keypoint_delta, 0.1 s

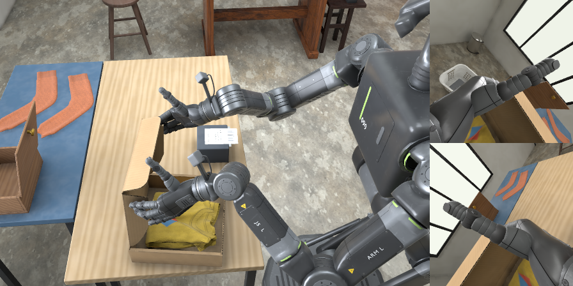R -155 792 780, -70 34 -63, -53 35 78, 75, tips 123 19 41, 21 108 123, 5 110 124, -12 110 121, -34 116 93. L -157 792 603, -65 35 68, 59 -33 74, 76, tips 123 -19 41, 21 -111 122, 4 -110 124, -12 -107 121, -34 -117 92. Base. Camera 1088, 0 73 69, 100 0 0

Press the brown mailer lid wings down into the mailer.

R505505497498490502501492493t500499500i499500500m500496501r500497501l501499501 L503504500497498493512490520t500501501i500503502m500506501r500500500l500500501 B500500500
